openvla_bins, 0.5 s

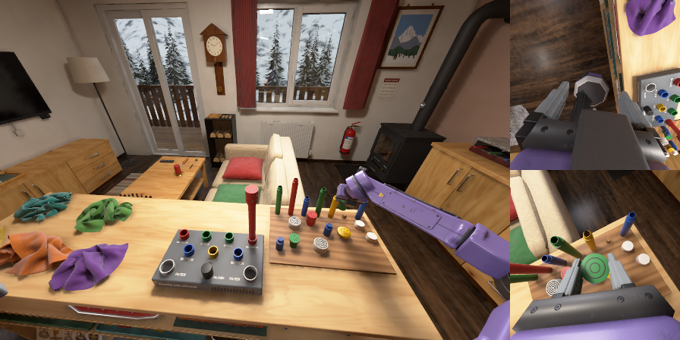R 381 125 721, 23 37 90, 93 20 -32, 46. L -534 261 298, 0 84 54, 48 -47 74, 94. Base. Camera 711, 0 -84 -54

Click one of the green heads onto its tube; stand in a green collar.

107 97 132 128 123 125 99 128 128 128 128 128 128 255 128 128 128
